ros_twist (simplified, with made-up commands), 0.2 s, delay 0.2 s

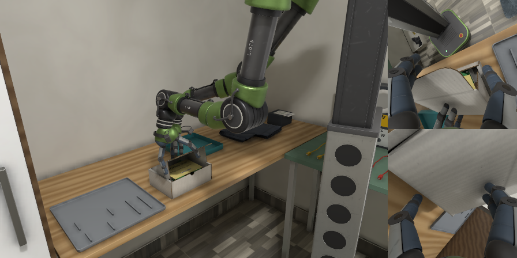R 540 16 108, -37 54 -76, -62 47 63, 118, tips 0 -68 146, 12 67 146, -12 67 147. L 422 135 159, -46 -10 -88, 67 61 -42, 118, tips 0 68 146, 12 -67 147, -12 -67 146. Base. Camera -161 926 653, 52 -78 -35, -84 -54 -3

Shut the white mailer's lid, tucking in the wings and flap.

right_twist: {linear: {x: 0.000, y: 0.000, z: 0.000}, angular: {x: 0.00, y: 0.00, z: 0.00}}
right_gripper: {position: 0.118}
right_thumb: {thumb_x: 0.000, thumb_y: 0.000, thumb_z: 0.000}
right_index: {index_x: 0.000, index_y: 0.000, index_z: 0.000}
right_middle: {middle_x: 0.000, middle_y: 0.000, middle_z: 0.000}
left_twist: {linear: {x: 0.013, y: 0.002, z: -0.065}, angular: {x: 0.19, y: -0.39, z: 0.05}}
left_gripper: {position: 0.118}
left_thumb: {thumb_x: 0.000, thumb_y: 0.000, thumb_z: 0.000}
left_index: {index_x: 0.000, index_y: 0.000, index_z: 0.000}
left_middle: {middle_x: 0.000, middle_y: 0.000, middle_z: 0.000}
cmd_vel: {linear: {x: 0.000, y: 0.000}, angular: {z: 0.00}}
